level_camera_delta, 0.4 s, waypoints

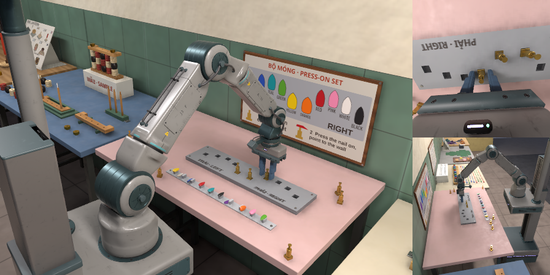R 216 725 1157, 0 100 0, -72 0 70, 30. Base. Camera 1581, 0 45 89, 100 -1 0

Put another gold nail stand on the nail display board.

R500490500500500500501 B500500500
